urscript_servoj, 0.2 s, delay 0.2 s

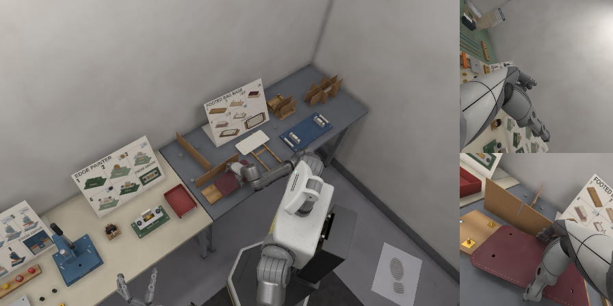R joints 0 45 -44 133 -7 -91 85, 434 -286 58, 4 3 -100, 87 -49 2, 104, tips 8 -19 128, 25 112 135, 7 113 135, -11 113 131. L joints -20 56 29 134 64 -18 103, 508 451 488, 57 -81 17, -82 -57 2, 104, tips 9 10 133, 25 -112 135, 7 -113 135, -11 -113 131. Torso joints 806. Base. Camera 141 593 1735, 19 -51 -84, -91 -41 4
servoj([-0.0004, 0.7907, -0.7738, 2.3196, -0.1267, -1.5967, 1.4915]) # right
rq_move(0) # right
set_thumb([0.008, -0.019, 0.128]) # right
set_index([0.025, 0.112, 0.135]) # right
set_middle([0.007, 0.113, 0.135]) # right
set_ring([-0.011, 0.113, 0.131]) # right
servoj([-0.3542, 0.9800, 0.5063, 2.3394, 1.1170, -0.3116, 1.7973]) # left
rq_move(0) # left
set_thumb([0.009, 0.010, 0.133]) # left
set_index([0.025, -0.112, 0.135]) # left
set_middle([0.007, -0.113, 0.135]) # left
set_ring([-0.011, -0.113, 0.131]) # left
set_torso([0.806])
set_base([0.000, 0.000, 0.0000])

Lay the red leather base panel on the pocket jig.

servoj([0.1091, 0.6820, -0.8266, 2.2528, -0.1252, -1.6616, 1.4763]) # right
rq_move(9) # right
set_thumb([0.005, -0.009, 0.130]) # right
set_index([0.025, 0.105, 0.137]) # right
set_middle([0.007, 0.108, 0.136]) # right
set_ring([-0.011, 0.109, 0.132]) # right
servoj([-0.3571, 0.9792, 0.5072, 2.3411, 1.1180, -0.3093, 1.7956]) # left
set_base([0.000, 0.000, 0.0001])
